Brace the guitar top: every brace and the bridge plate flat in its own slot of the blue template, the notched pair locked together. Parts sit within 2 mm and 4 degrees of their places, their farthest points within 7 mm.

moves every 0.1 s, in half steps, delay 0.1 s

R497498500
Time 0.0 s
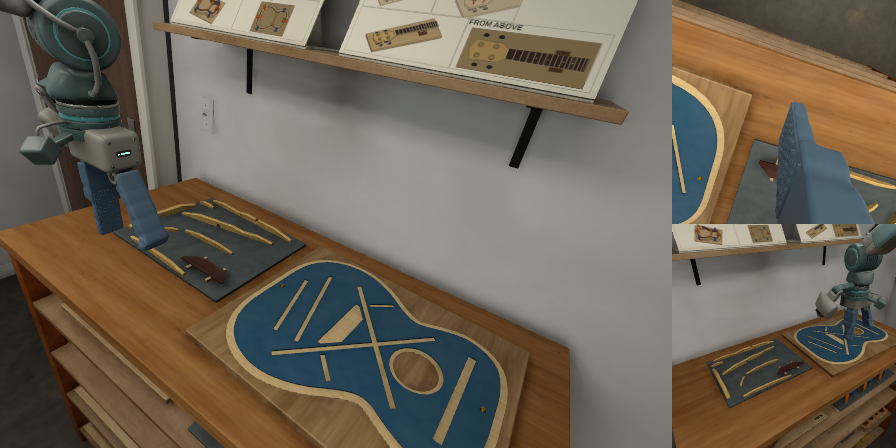C528 R429575358501600500414500551090e371460302

B503501500
B513503500
B526507500
B538510500
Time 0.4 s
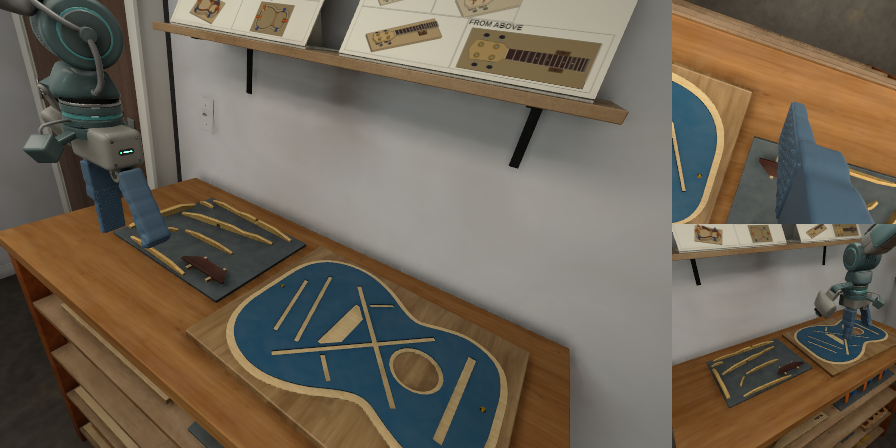C528 R431574362501600501414500551090e373460307

R498500504 B548513500
B557515500
B562517500
B564518500
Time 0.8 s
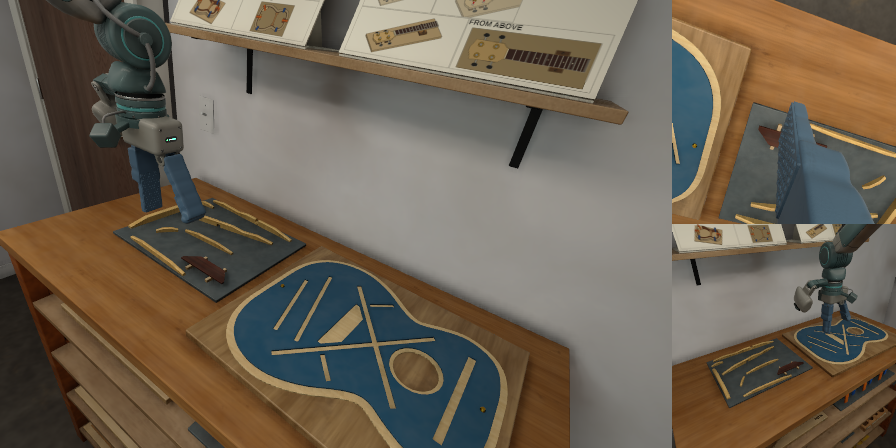C528 R436575381500600500414500551090e377460322

B562517500
B558516501
B551513501
B542511500
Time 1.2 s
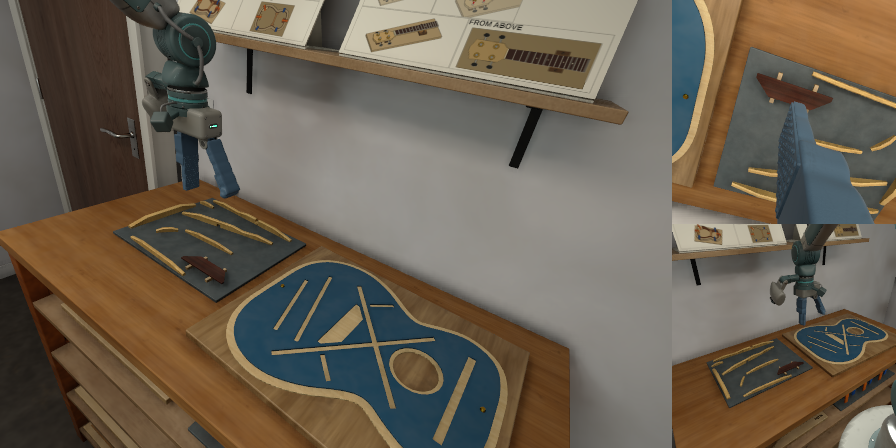C528 R443575409500600500414500551090e385460352

B530508500
B517505500
hold
hold
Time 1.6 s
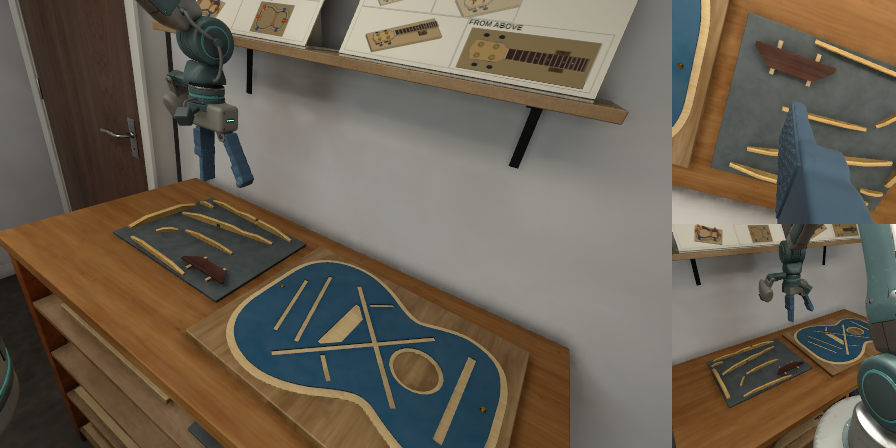C528 R445575417500600500414500551090e387459360

hold
hold
hold
hold
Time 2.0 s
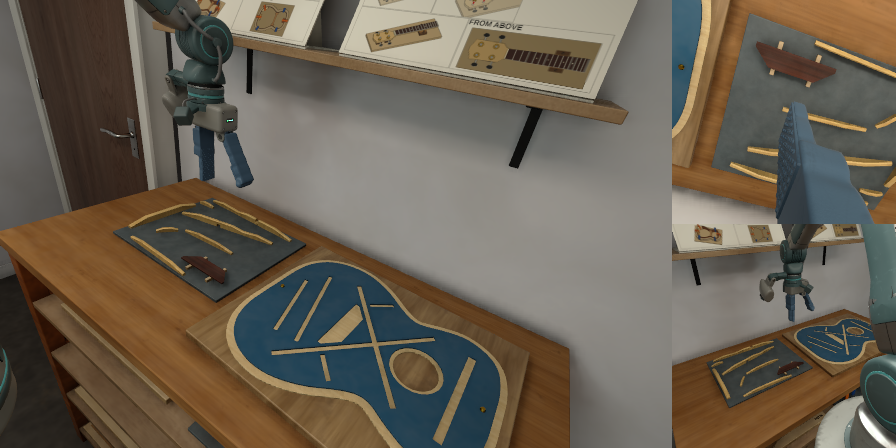C528 R446575417500600500414500551090e387460360

hold
hold
R497502500
R497516500e504520504
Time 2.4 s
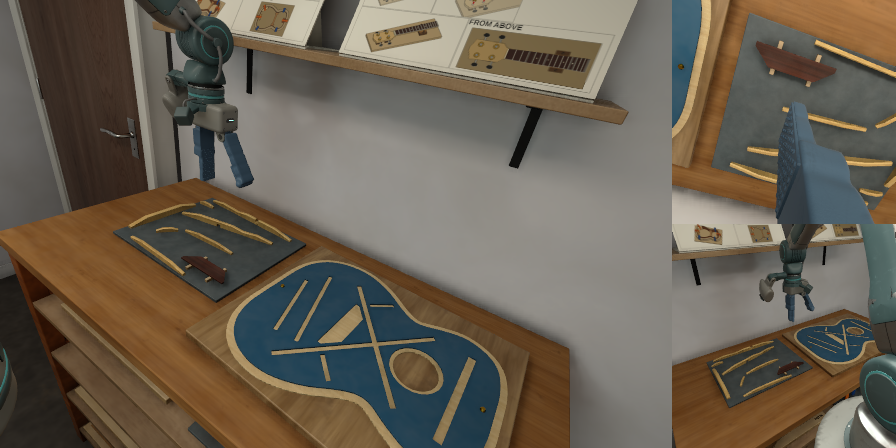C528 R446575417501600500414500551090e387460360

R499534499e504538504
R497548497e504550504
R499550499e505550506
R497548500e504548504
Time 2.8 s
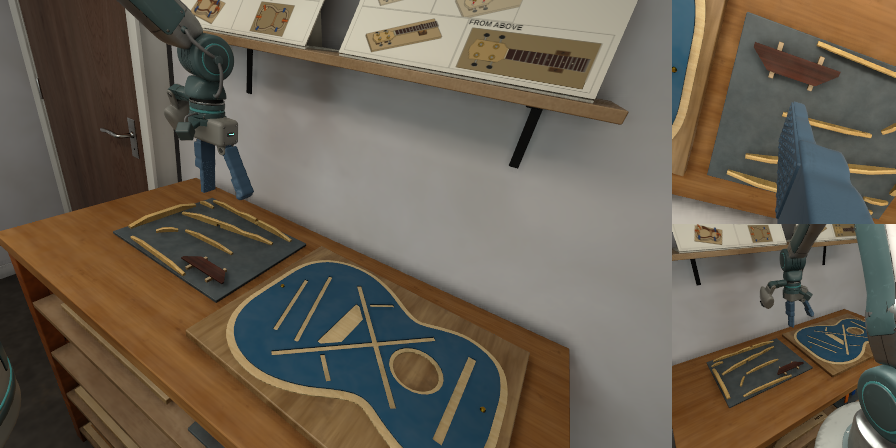C528 R446584417500600500414500551090e388468361

R497540500e503546503
R496524498e499540499
hold
R499498499
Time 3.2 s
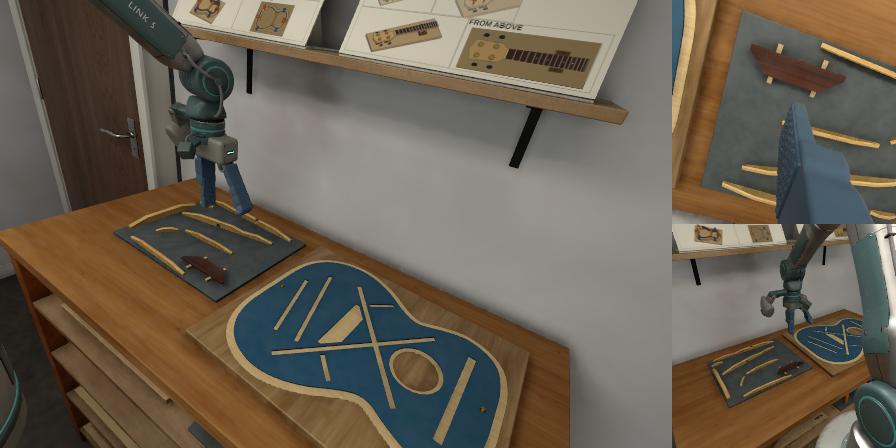C528 R446590417500600500414500551090e387475360

hold
hold
hold
R493500501500504500472
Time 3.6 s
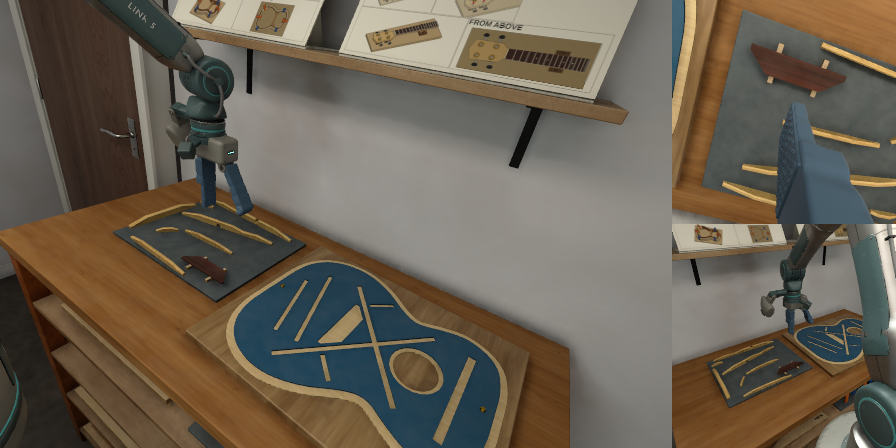C528 R446590417500600500414500551090e387475360

R491504505500510500500
R488506508500514500500
R487508512500518500500
R484510515501524501500
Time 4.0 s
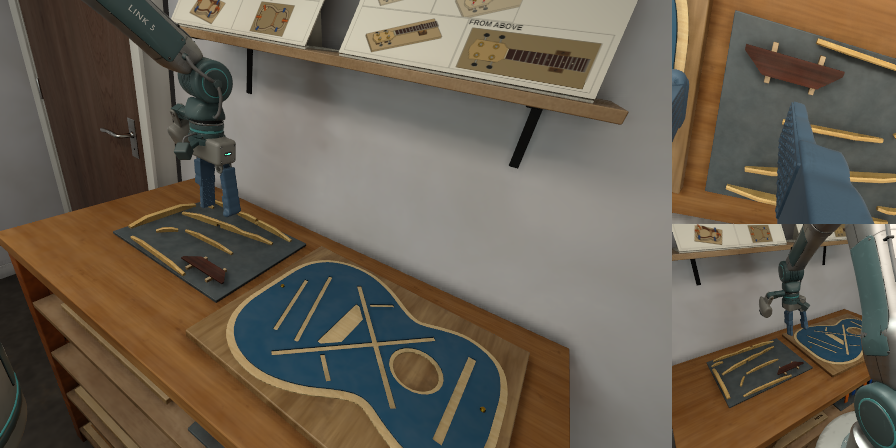C528 R444591418500600500419500558062e387475361

R481514517501528501500
R479516521501534501500
R476516524501538501500
R474518525503538500500
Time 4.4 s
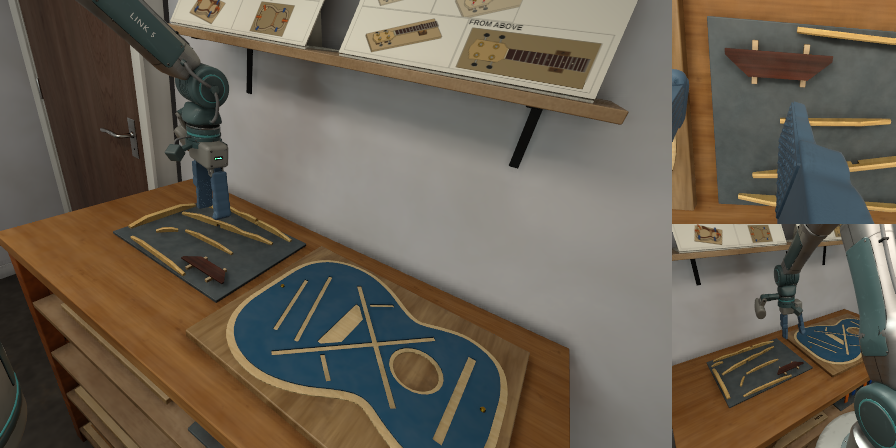C528 R441594422499600501432499573062e387476364

R474518525503538500500
R474518525503540500500
R474518525501540501500
R476518524503538500500
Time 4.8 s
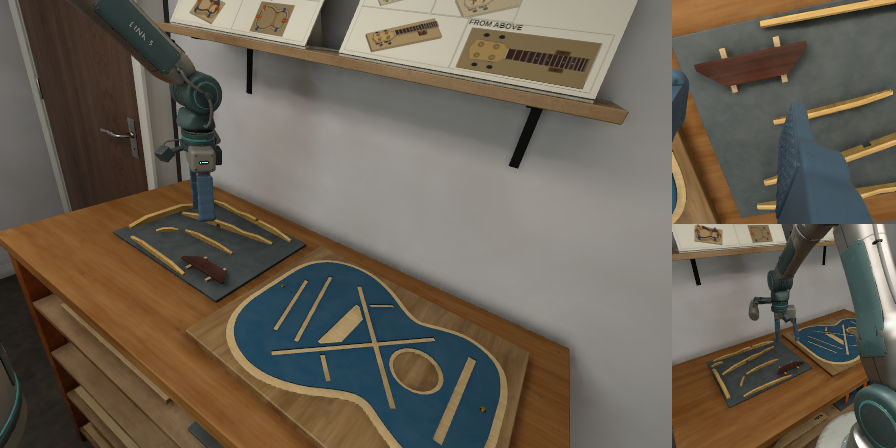C528 R435599428499600502458497591062e387478368

R476518527503538500500
R474518525503540500500
R477520526503540500500
R476518524503538500500
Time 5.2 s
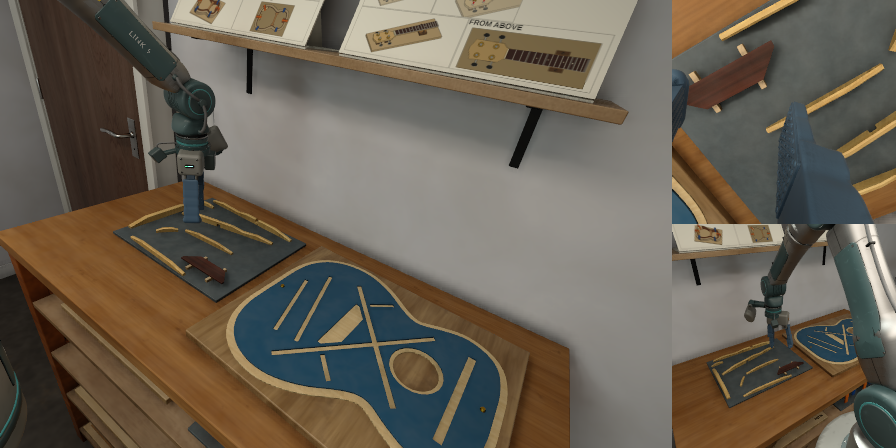C528 R431603434500600504485496599062e386480371

R476518524503538500500
R474518525503538500500
R477520526503540500500
R477518526501540499500
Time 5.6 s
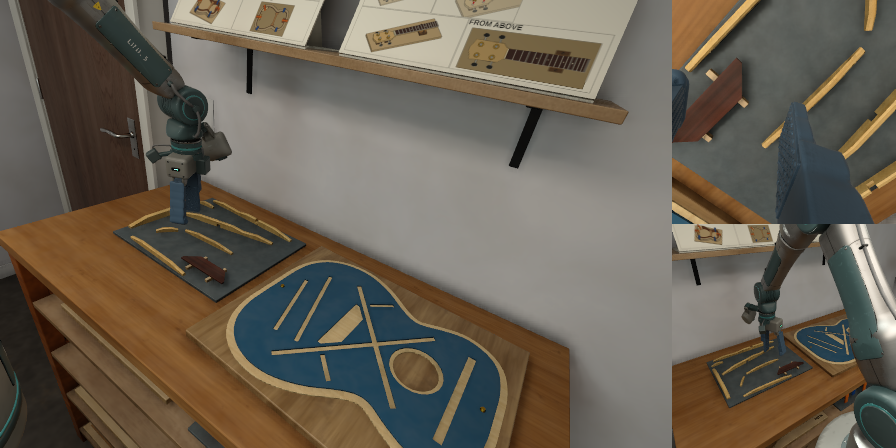C528 R426608439501600506512494599062e385481375

R476518524501538499500
R476518524503538497500
R476518524504540499500
R477518526504540499500
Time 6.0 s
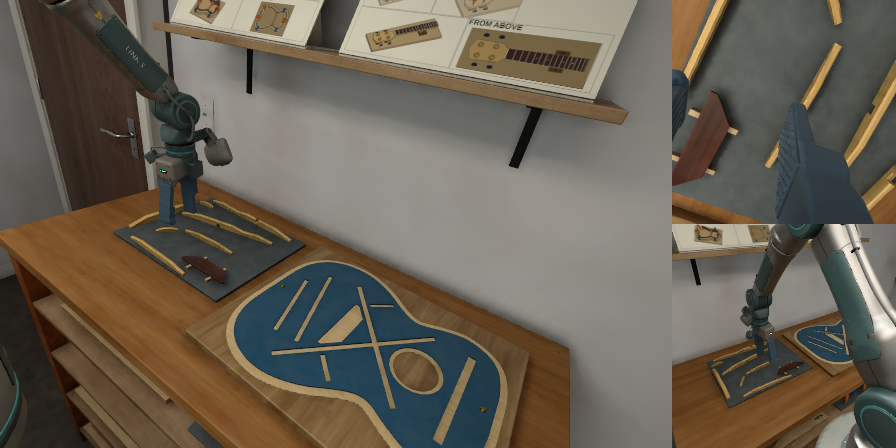C528 R422611444503600507536493593062e384483378

R476518524501538499500
R477520523501538499500
R477520523501538499500
R479518524501540499500
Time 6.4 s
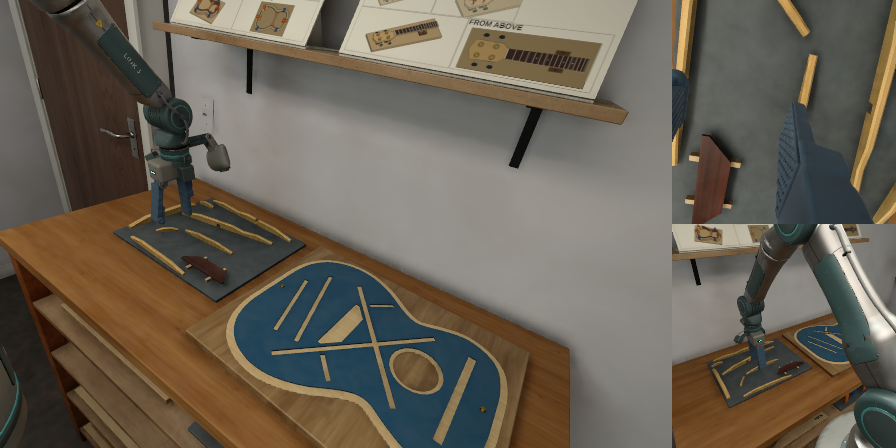C528 R418616449506600507560491580062e382485383

R477518526503540497500
R477522526503540497500
R477522523501538499500
R479520521501536499500
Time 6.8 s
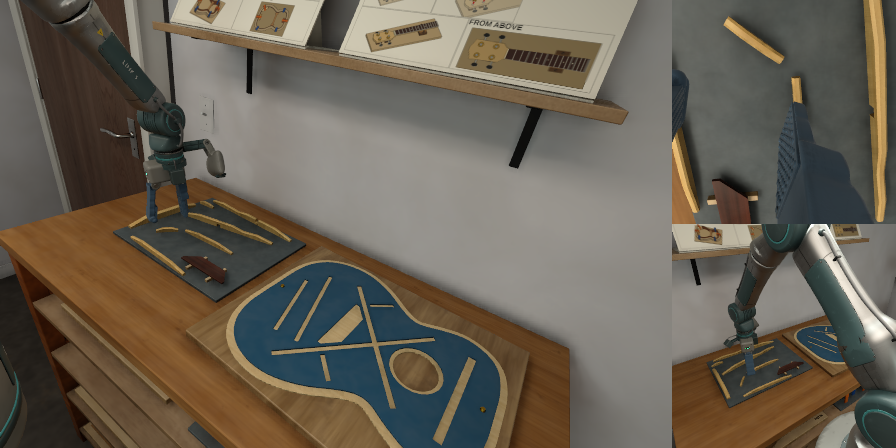C528 R413621455509599506581489557062e380490390

R482518519501532499500
R484518515501528499500
R487516512501524499500
R488512511500518497500
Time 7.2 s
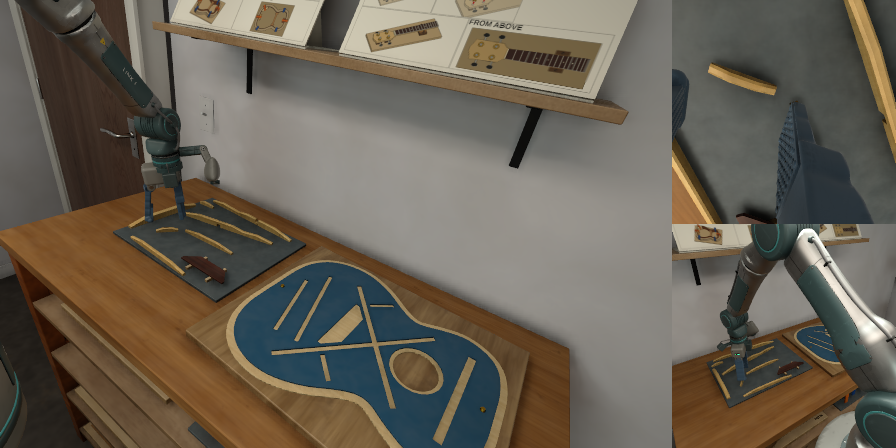C528 R410625459511599505590488541062e378492393

R493512507499514499500
R494512502500508500500
R499510501
hold
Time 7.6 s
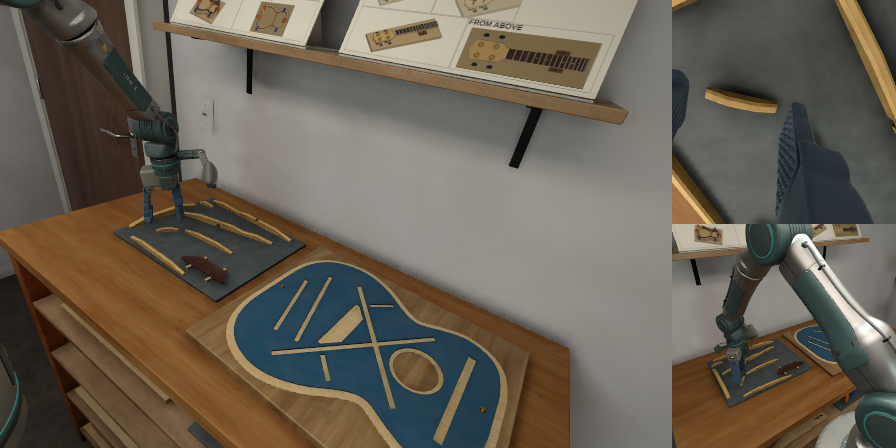C528 R408628461512599504594488533062e378495396

hold
hold
R500498497500502500500
hold
R499498499501500499500
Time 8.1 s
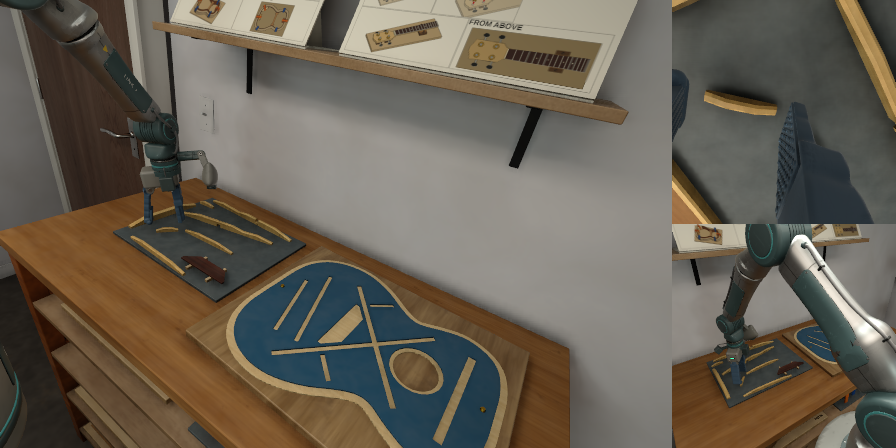C528 R408628461512599503594488532062e378495396

R494500500
R493506501
R497514500
R501518499
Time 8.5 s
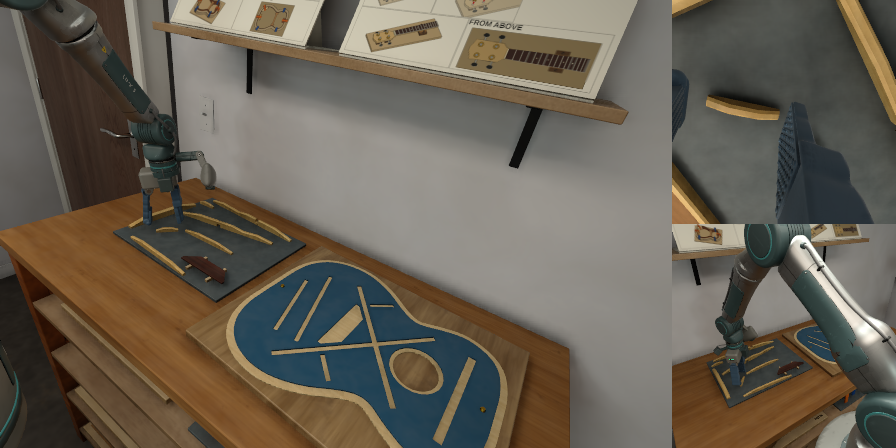C528 R407630461513599504594487533062e377496397

R503518497
R500518497501500499500
R500520497
R499516499
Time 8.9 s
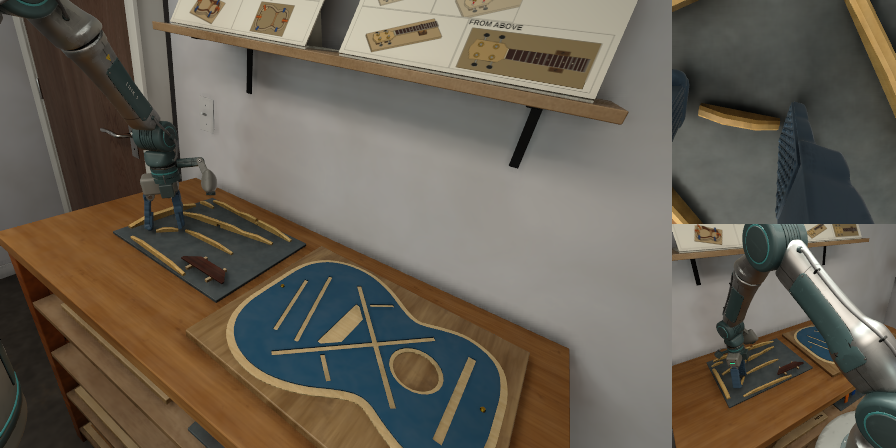C528 R408634461513599504594486532062e378498399

hold
hold
R501500499500500500490
hold
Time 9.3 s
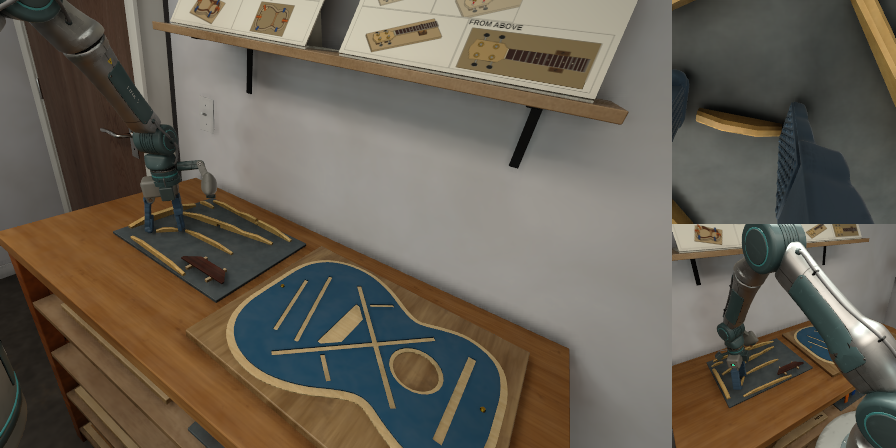C528 R408635461512599504594487533062e378499400

hold
R501500499
hold
hold
R501486499500500497496
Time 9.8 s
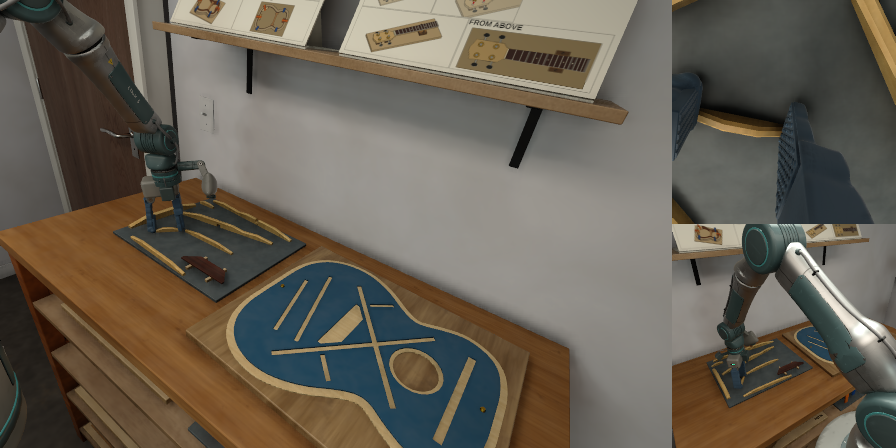C528 R408635461512599504594488533055e379499400

R501472499
R499460499501500499500
R499460496
R500472497
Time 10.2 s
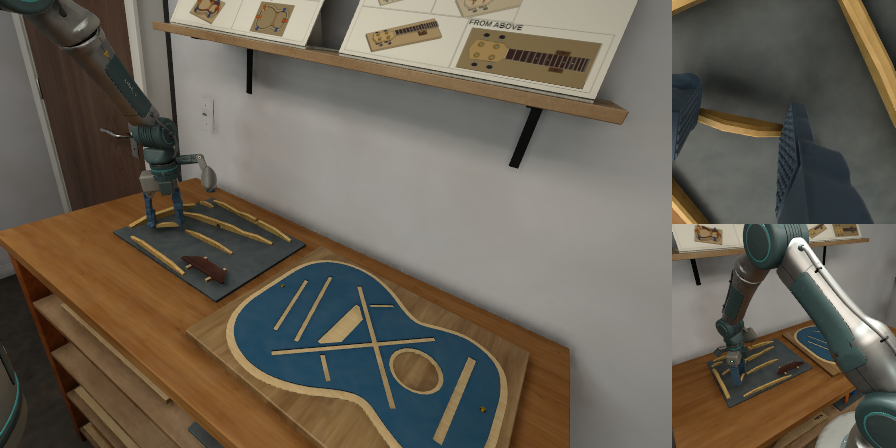C528 R408629461513599505593486533054e377495397

hold
hold
hold
hold
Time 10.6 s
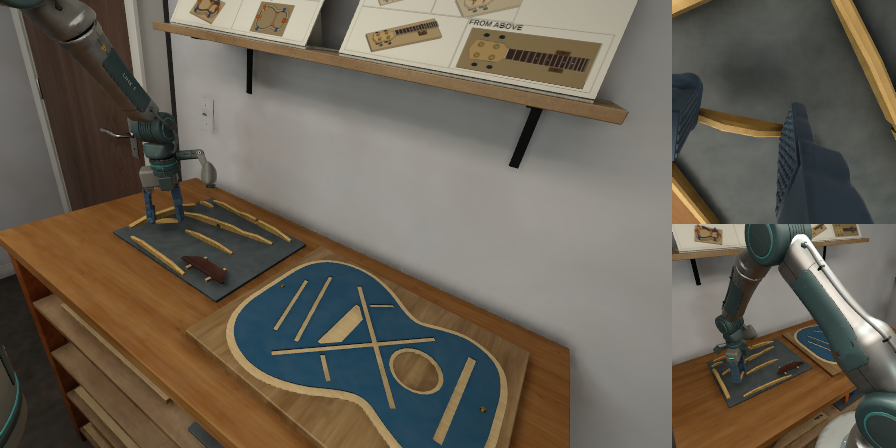C528 R408628461513599505594486533054e377495396

hold
hold
R499496496
hold
hold
R500496497
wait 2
R506488492500498500500
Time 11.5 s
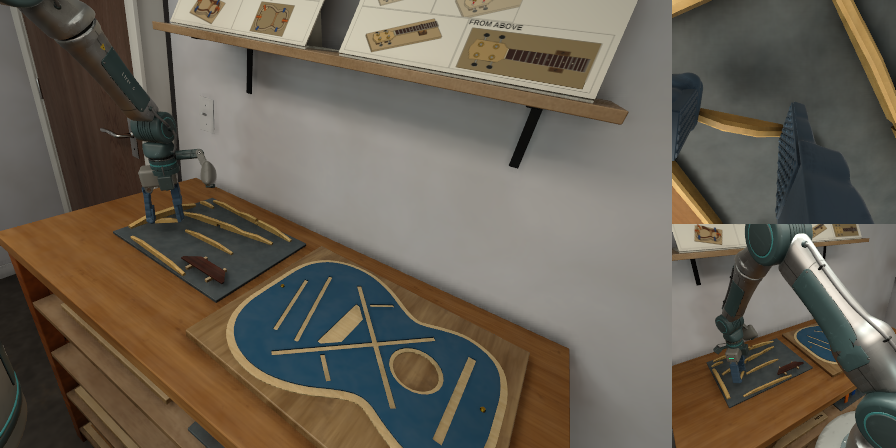C528 R408627461513599505594487533054e377495396

R515480484500494500500
R526478472500490500500
R535484461500486500500
R551488449500480503500
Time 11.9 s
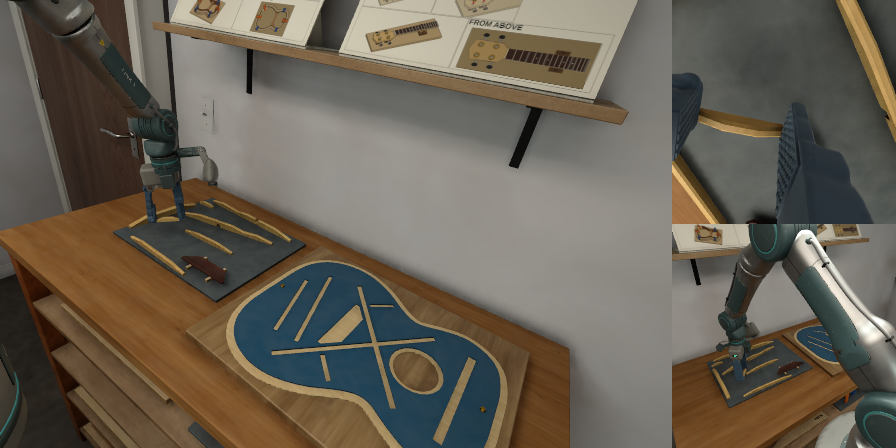C528 R410625458513599505592487536054e378492393

R563490439500474503500
R574492426499470501500
R578494420500468500500
R583496416499468501500
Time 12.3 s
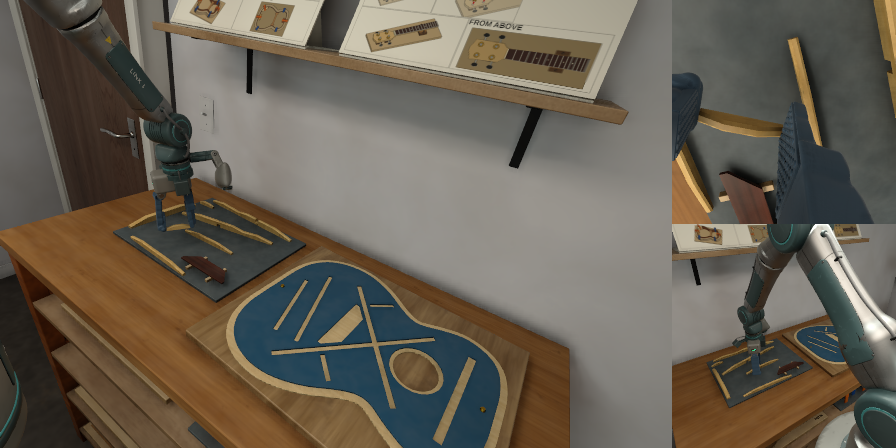C528 R424623445510599507583488554054e387488384

R583498416499466501500
R583498416497466500500
R583496416497466500500
R583496416497466500500
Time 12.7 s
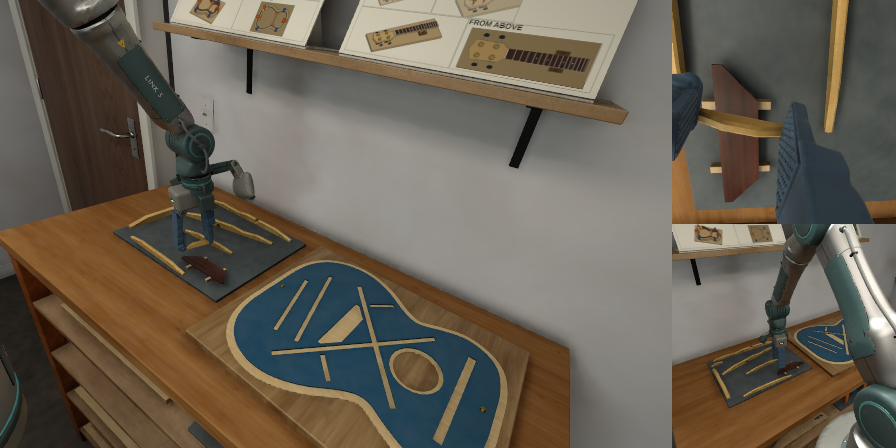C528 R440623430507599508571489570054e395487377

R583498416499466501500
R581498417497466500500
R583498418499466499500
R581496417499466499500
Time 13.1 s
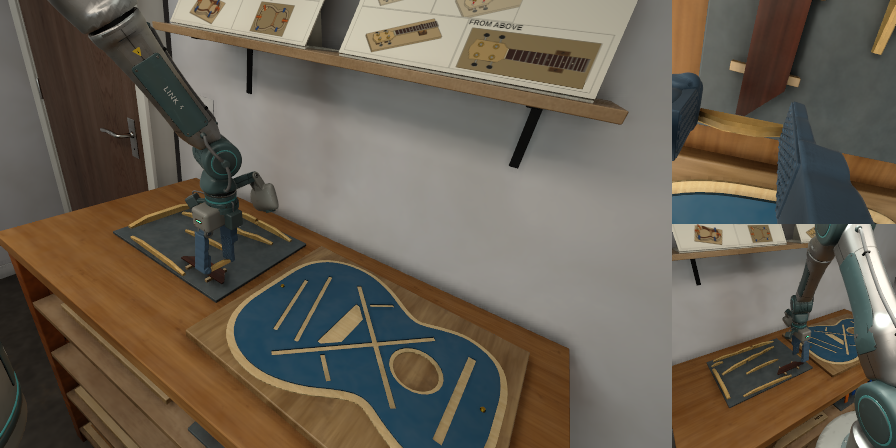C528 R459623411504600508549491586054e407488366

R583498416497466500500
R581498417497466500500
R583498418497466500500
R581496417499466499500
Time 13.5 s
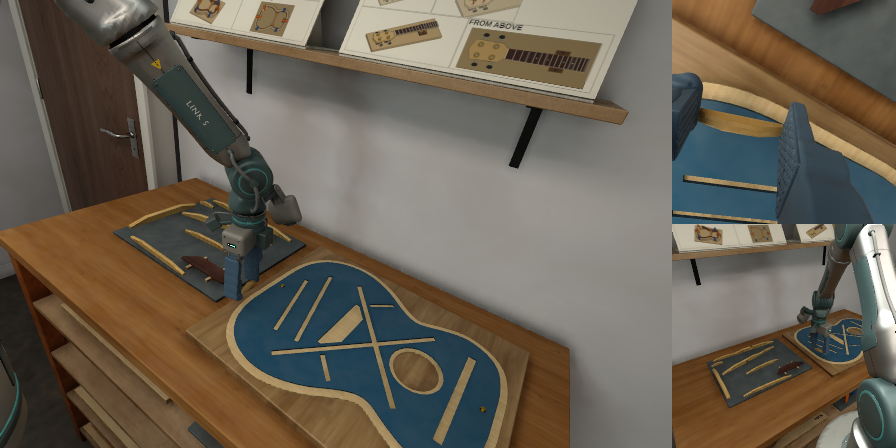C528 R476623394502600508527492596054e416492357

R581496417499464499500
R581498417497466497500
R580498418496466498500
R574500424497468500500
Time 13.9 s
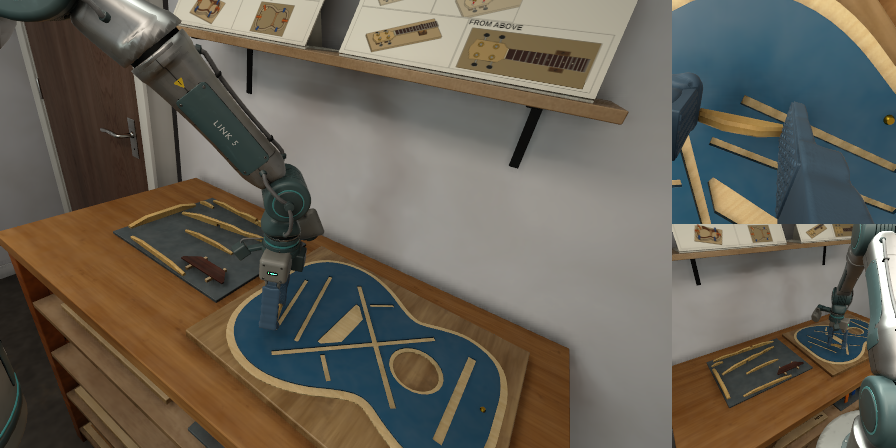C528 R491623379501600507506493600054e423496351

R568502432499472499500
R557506441499478499500
R547508450499480499500
R533514465499486499500
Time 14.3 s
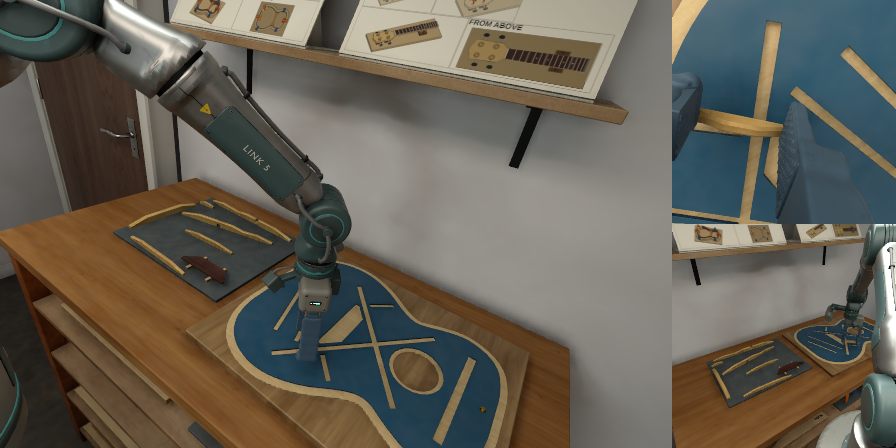C528 R507624364499600506485494599054e433505343

R521518476499490499500
R508518488
R502512496
hold
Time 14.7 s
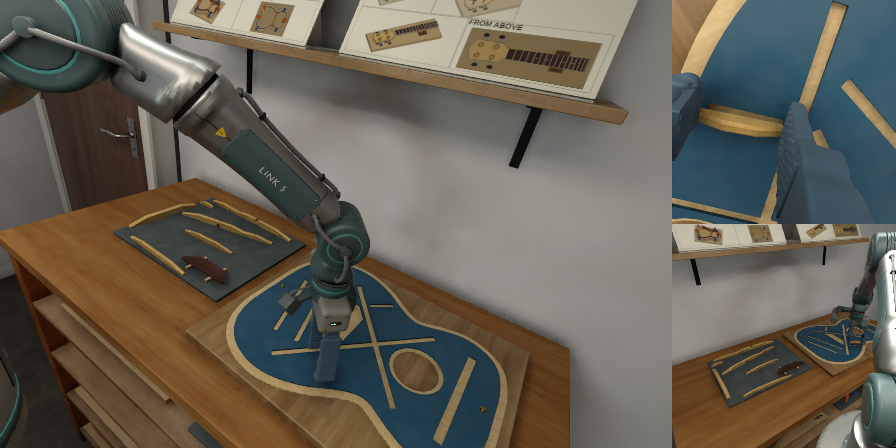C528 R512628360499600505478495597054e435508342

R497500500
hold
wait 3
R496496501
R494496502
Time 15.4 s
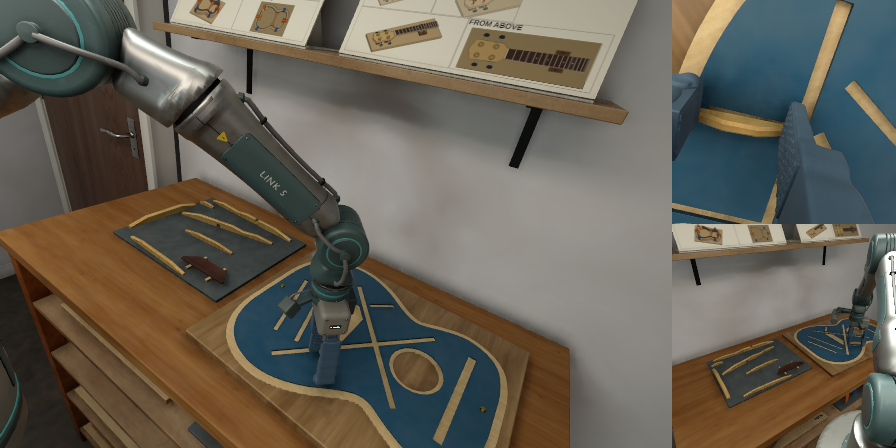C528 R512629360499600505478495598054e436509342

hold
hold
hold
R501504499
R506510498
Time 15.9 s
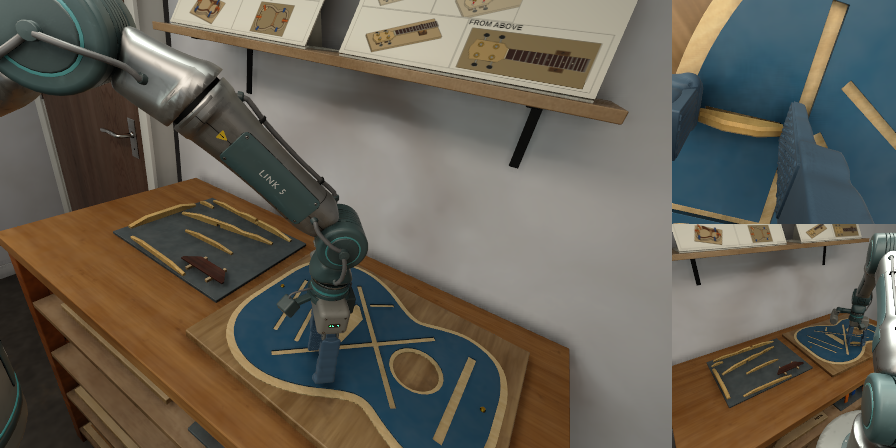C528 R511629360499600505478495598054e436508342

R506512498
R501506499
hold
hold
